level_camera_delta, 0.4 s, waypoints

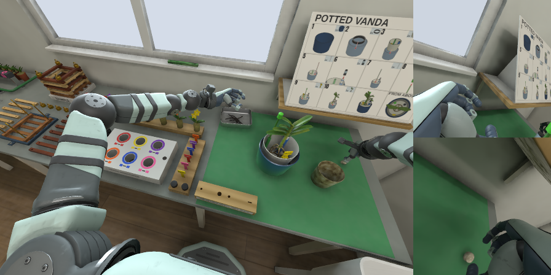R 572 576 361, -4 100 3, 72 1 69, 24, tips 14 14 91, 14 65 92, 5 36 62, -8 34 55. L 140 405 489, 90 26 -35, -37 0 -93, 21, tips 14 -16 90, 14 -62 92, 5 -37 63, -8 -34 56. Base. Head 15 51. Camera 1445, 0 78 62, 100 0 0

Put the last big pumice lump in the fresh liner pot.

R529566503496499496499t500500500i500500500m500500499r500500500 L500500500500500500500t500501500i501500500m500500500r500500500 B500500500
